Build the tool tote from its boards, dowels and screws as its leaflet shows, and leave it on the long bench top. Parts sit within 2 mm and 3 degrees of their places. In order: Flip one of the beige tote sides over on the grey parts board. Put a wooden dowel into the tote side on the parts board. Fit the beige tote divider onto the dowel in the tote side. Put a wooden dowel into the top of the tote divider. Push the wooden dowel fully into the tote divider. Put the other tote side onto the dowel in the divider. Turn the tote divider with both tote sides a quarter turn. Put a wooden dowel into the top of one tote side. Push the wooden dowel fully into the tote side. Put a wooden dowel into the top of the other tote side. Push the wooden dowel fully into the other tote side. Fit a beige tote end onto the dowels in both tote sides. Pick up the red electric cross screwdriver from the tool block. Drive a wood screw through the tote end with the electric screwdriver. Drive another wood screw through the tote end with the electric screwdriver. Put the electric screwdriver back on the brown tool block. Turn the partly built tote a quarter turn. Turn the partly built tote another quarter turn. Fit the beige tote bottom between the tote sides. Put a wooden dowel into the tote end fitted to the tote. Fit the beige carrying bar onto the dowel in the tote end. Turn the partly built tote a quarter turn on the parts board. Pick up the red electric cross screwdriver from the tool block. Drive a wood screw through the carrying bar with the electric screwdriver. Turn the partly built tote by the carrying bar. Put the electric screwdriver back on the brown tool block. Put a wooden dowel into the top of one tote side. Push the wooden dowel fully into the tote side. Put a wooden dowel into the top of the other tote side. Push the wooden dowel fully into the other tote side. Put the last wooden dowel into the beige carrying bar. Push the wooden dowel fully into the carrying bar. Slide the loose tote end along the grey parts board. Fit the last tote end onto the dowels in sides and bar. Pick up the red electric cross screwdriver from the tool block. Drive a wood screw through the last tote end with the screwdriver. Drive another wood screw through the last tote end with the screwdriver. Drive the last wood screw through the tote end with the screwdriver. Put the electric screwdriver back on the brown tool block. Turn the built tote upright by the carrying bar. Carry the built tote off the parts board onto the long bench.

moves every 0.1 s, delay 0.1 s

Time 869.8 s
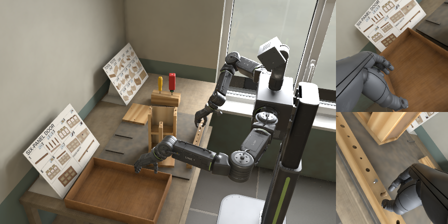C535 R552811651500600501401500485011t512523604i513556605m506537562r492534555l482533550e606737717 L480769517501600500596499471062t512498605i518424605m503424605r489423602l477422591e571729483

R502489501
R501492500
R501496500500500500500
hold
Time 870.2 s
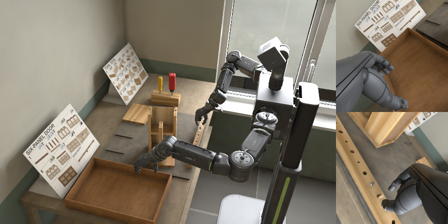C535 R552807651499600500401499486011t512523604i513556605m506537562r492534555l482533550e607736718 L480769517501600500596499471062t512498605i518424605m503424605r489423602l477422591e571729483

hold
hold
R501502500
R501505499
R502509498
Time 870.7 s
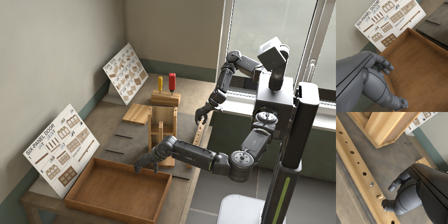C535 R552807650500600500401500486011t512523604i513556605m506537562r492534555l482533550e607736718 L480769517501600500596499471062t512498605i518424605m503424605r489423602l477422591e571729483

R502511497
R502511498e494504496
R502509498e494501497
Re497502498
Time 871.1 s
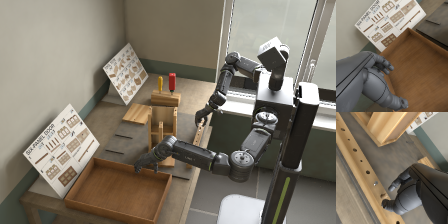C535 R553810649500600500401500486011t512523604i513556605m506537562r492534555l482533550e606738717 L480769517501600500596499471062t512498605i518424605m503424605r489423602l477422591e571729483

hold
R501500500
hold
hold
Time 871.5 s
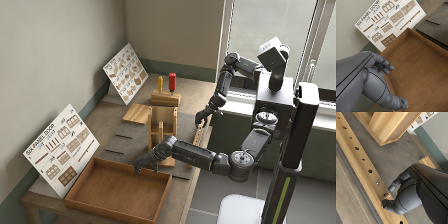C535 R553812649500600500401500486011t512523604i513556605m506537562r492534555l482533550e605738716 L480769517501600500596499471062t512498605i518424605m503424605r489423602l477422591e571729483

Rt500502500i500497500
Rt500504500i500495500
Rt500504500i500494500
Rt500504500i501494500
Rt500503500i501494500
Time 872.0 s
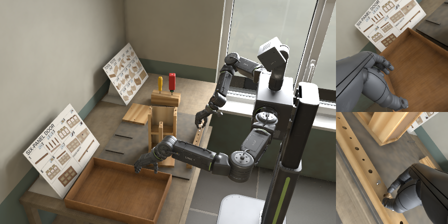C535 R553812649500600500401500486005t512526604i513551606m506537562r492534555l482533550e605738716 L480769517501600500596499471062t512498605i518424605m503424605r489423602l477422591e571729483

Rt500503500i501494500
Rt500504500i501494499
Rt500501500i500496499
Rt501506498i501492497m500500498r500500499l500500499
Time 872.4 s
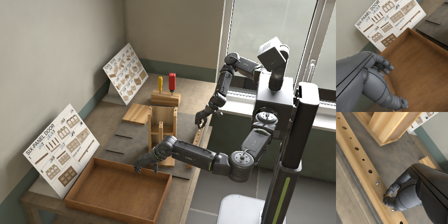C535 R553812649500600500401500486000t512529605i514546606m506537562r492534555l482533550e605738716 L480769517501600500596499471062t512498605i518424605m503424605r489423602l477422591e571729483

Rt501507498i501492497m500500497r500500497l501500498
Rt501509497i502491497
Rm500500497l501500498
Rr500500498l500500498
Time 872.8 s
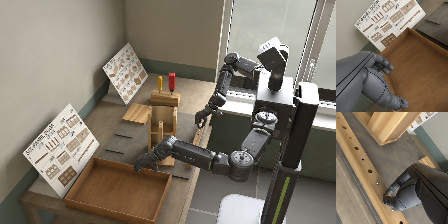C535 R553812649500600500401500486000t513529604i514545606m506537560r492534553l483533548e605738716 L480769517501600500596499471062t512498605i518424605m503424605r489423602l477422591e571729483

Rm500500497r500500498l500500498
hold
Rt501507498m500500497r500500498l500501498
hold
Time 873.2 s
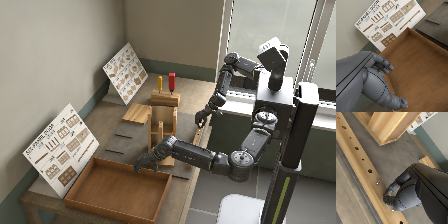C535 R553812649500600500401500486000t513530604i515546606m506537556r492533551l482533546e605738716 L480769517501600500596499471062t512498605i518424605m503424605r489423602l477422591e571729483

R501496501
R501491501t501506498i500492497r499501499l500501499
R501481501t501504499i500494498l500501500
R501473500t501505499m500500501r500501500
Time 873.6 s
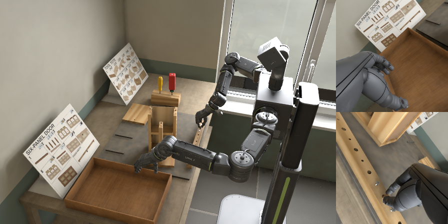C535 R553810649500600500401500486000t513529604i514545606m506537555r492534549l482534544e605738716 L480769517501600500596499471062t512498605i518424605m503424605r489423602l477422591e571729483

R498462499500499499500m500500502r500501501l500500501e501474503
R495455499e499470501 Le499500501
R491446498e499464499
R489441497e500464498
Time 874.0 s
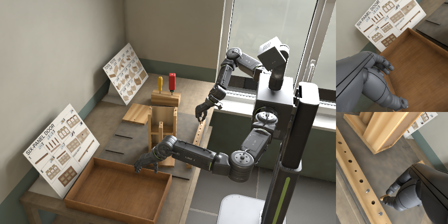C535 R552799649500600500401500485000t513529605i514545606m506537556r492535550l482534545e606731717 L480769517501600500596499471062t512498605i518424605m503424605r489423602l477422591e571729483

R490437496e501463497
R493434496e504463497
R497433495500499500500t501507498i501493498e506464496
R501433495t501508498e508465496
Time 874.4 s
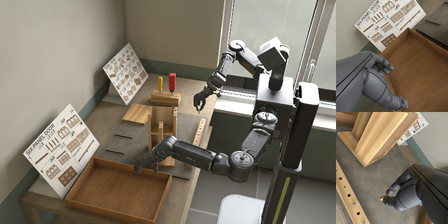C535 R548776648500600500401501485000t513529605i514545606m506537556r492535550l482534545e607718717 L479769517501600500596499471062t512498605i518424605m503424605r489423602l477422591e571729483

R503433495i501491497m500500499e509467495
R502435494500499500500r500500499l501500499e507469493
R496441491500498500500m500500498e500472489
R487450485
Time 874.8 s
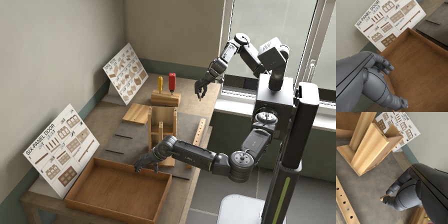C535 R548756646500600500401500484000t513529605i514545606m506537556r492535550l482534545e610706715 L480769517501600500596499471062t512498605i518424605m503424605r489423602l477422591e571729483

R476464477500497500500r500501499l500500499
R466478469500495500500
R458489462500494500500
R454496458499494500500e455494460
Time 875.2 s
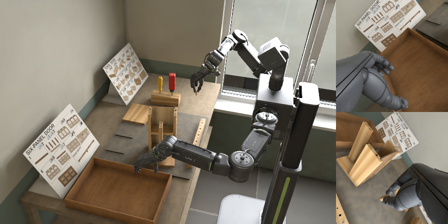C535 R539741637501600501402501480000t513529605i514545606m506537554r492536548l482534544e603699708 L480769517501600500596499471062t512498605i518424605m503424605r489423602l477422591e571729483

R452500456499494501500e456498457
R452502457499494501500e459501455
R457505461500494501500
R463508468500495501500
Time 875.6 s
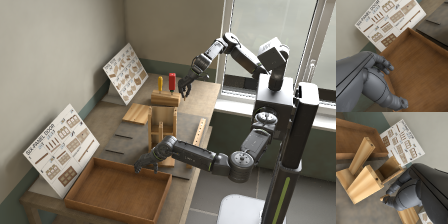C535 R524740624502600500404502473000t513529605i514545606m506537554r492536548l482534544e588697694 L479769517501600500596499471062t512498605i518424605m503424605r489423602l477422591e571729483

R474513477
R484516487499498502500
R493517494
R498513499
